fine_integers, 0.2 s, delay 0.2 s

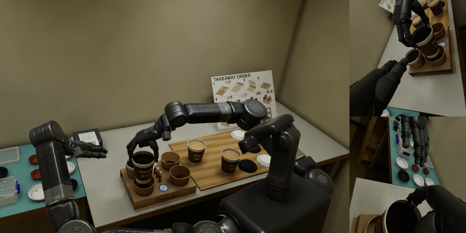R 482 178 205, 0 0 -100, 63 78 0, 76, tips 14 2 125, 24 94 126, 6 93 125, -10 43 56, -22 42 51. L 501 399 220, 0 0 -100, -43 90 0, 30, tips 56 -104 75, 26 -143 96, 4 -153 102, -18 -145 97, -40 -123 85. Base. Camera -311 611 933, 70 -49 -51, -54 -84 7
48223,17830,20499,10446,29615,71,7600,1405,241,12511,2365,9421,12614,593,9260,12523,-991,4311,5585,-2187,4204,5101,50140,39906,21975,6945,-30628,48,2965,5568,-10366,7487,2620,-14316,9641,417,-15346,10220,-1765,-14455,9750,-4040,-12258,8487,0,0,0

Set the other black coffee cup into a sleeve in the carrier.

48032,17462,16523,10453,29616,70,6120,1453,2023,12523,2265,8620,12714,611,8229,12444,-1019,4251,5599,-2136,4166,5103,50143,39879,21980,6945,-30631,26,2923,5528,-10395,7460,2597,-14335,9623,404,-15313,10241,-1766,-14456,9745,-4047,-12258,8485,1,9,-1
